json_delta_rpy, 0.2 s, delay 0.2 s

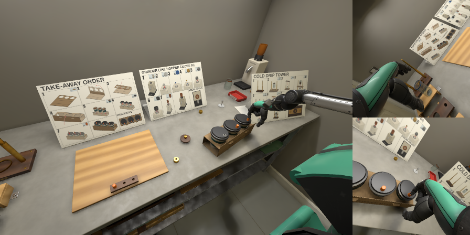R 405 -634 132, 0 -1 -100, 98 -20 0, 32, tips 15 14 125, 15 79 125, 6 43 74, -10 40 66, -21 39 59. L 422 404 245, 47 3 -88, -83 35 -43, 96, tips 15 10 124, 21 -104 125, 4 -104 125, -12 -105 122, -28 -102 104. Base. Head -26 36. Camera 114 -39 573, 68 -36 -64, -44 -90 4

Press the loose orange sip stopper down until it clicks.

{"right": {"position": {"x": 0.3, "y": 0.2, "z": 2.7}, "index": {"index_x": 0.0, "index_y": 1.1, "index_z": -0.3}}}
